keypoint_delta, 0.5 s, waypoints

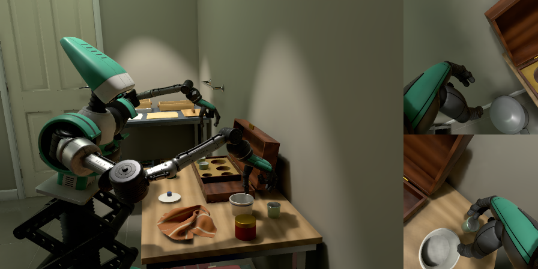R 175 455 1054, -1 100 1, 96 1 26, 62, tips 15 8 124, 24 85 125, 6 85 125, -10 40 66, -21 40 60. L 28 375 1701, 0 100 0, -97 0 -23, 51, tips 15 -14 125, 24 -80 126, 6 -80 126, -10 -41 66, -22 -39 59. Base. Camera 547, -1 24 97, 100 3 0

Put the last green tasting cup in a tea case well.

R542510482504500520501499476t500501500i500500500m500500500r500500500l499500500 L500499500496501499504501501t500500500i500499500r500500499l501500499
